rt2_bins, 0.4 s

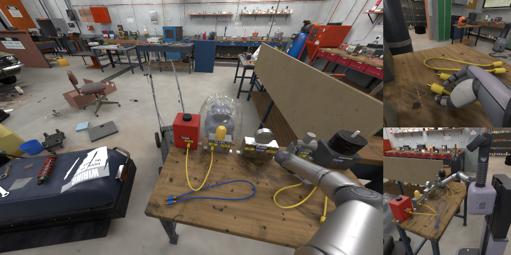R 328 -658 19, 16 -69 -70, -98 -21 -2, 14, tips 12 21 104, 12 59 105, 6 37 62, -8 34 55. Base. Camera 134 -22 614, 75 -17 -64, -22 -98 0

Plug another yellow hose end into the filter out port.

0 128 128 127 128 128 128 210 128 128 128 128 128 128 128 128 128 128 128 128 128 128 128
